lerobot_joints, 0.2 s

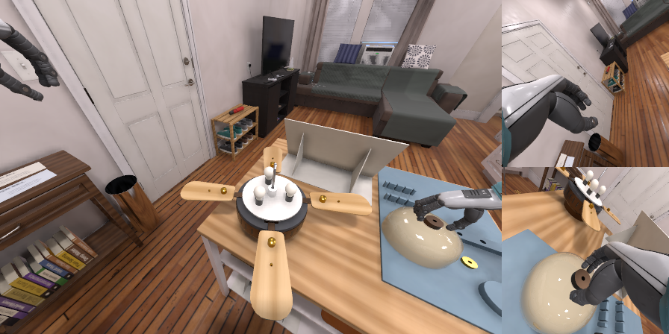R joints 84 81 -85 66 129 -71 -83, 453 -539 114, 0 0 -100, 53 85 0, 52, tips 15 14 124, 21 80 126, 4 80 125. L joints 141 75 -89 109 80 -79 36, 507 388 466, 34 1 -94, -94 -5 -34, 26, tips 15 -26 124, 21 -68 125, 5 -68 125. Torso joints 259. Base. Head 0 39. Camera 173 0 544, 78 0 -63, 0 -100 0
{"right_j1.pos": 84.4, "right_j2.pos": 81.1, "right_j3.pos": -85.4, "right_j4.pos": 66.0, "right_j5.pos": 129.5, "right_j6.pos": -71.4, "right_j7.pos": -82.9, "right_grip.pos": 54, "right_thumb_x.pos": 14.7, "right_thumb_y.pos": 13.6, "right_thumb_z.pos": 124.0, "right_index_x.pos": 21.3, "right_index_y.pos": 80.0, "right_index_z.pos": 125.5, "right_middle_x.pos": 4.1, "right_middle_y.pos": 80.3, "right_middle_z.pos": 125.2, "left_j1.pos": 141.4, "left_j2.pos": 75.3, "left_j3.pos": -89.5, "left_j4.pos": 108.6, "left_j5.pos": 79.8, "left_j6.pos": -79.0, "left_j7.pos": 36.5, "left_grip.pos": 28, "left_thumb_x.pos": 15.1, "left_thumb_y.pos": -26.3, "left_thumb_z.pos": 124.2, "left_index_x.pos": 21.4, "left_index_y.pos": -67.6, "left_index_z.pos": 125.0, "left_middle_x.pos": 4.6, "left_middle_y.pos": -67.9, "left_middle_z.pos": 125.3, "t1.pos": 258.6, "forward.pos": 0.0, "left.pos": 0.0, "turn_left.pos": 0.0, "pan.pos": 0.0, "tilt.pos": 39.0}

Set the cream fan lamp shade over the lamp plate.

{"right_j1.pos": 84.4, "right_j2.pos": 81.1, "right_j3.pos": -85.4, "right_j4.pos": 66.0, "right_j5.pos": 129.5, "right_j6.pos": -71.4, "right_j7.pos": -82.9, "right_grip.pos": 44, "right_thumb_x.pos": 14.7, "right_thumb_y.pos": 18.6, "right_thumb_z.pos": 124.0, "right_index_x.pos": 21.3, "right_index_y.pos": 75.0, "right_index_z.pos": 125.5, "right_middle_x.pos": 4.1, "right_middle_y.pos": 75.3, "right_middle_z.pos": 125.2, "left_j1.pos": 141.4, "left_j2.pos": 75.2, "left_j3.pos": -89.5, "left_j4.pos": 108.6, "left_j5.pos": 79.8, "left_j6.pos": -79.0, "left_j7.pos": 36.5, "left_grip.pos": 27, "left_thumb_x.pos": 14.9, "left_thumb_y.pos": -26.1, "left_thumb_z.pos": 124.2, "left_index_x.pos": 21.4, "left_index_y.pos": -68.2, "left_index_z.pos": 125.0, "left_middle_x.pos": 4.5, "left_middle_y.pos": -67.4, "left_middle_z.pos": 125.2, "t1.pos": 258.6, "forward.pos": 0.0, "left.pos": 0.0, "turn_left.pos": 0.0, "pan.pos": -0.1, "tilt.pos": 39.1}
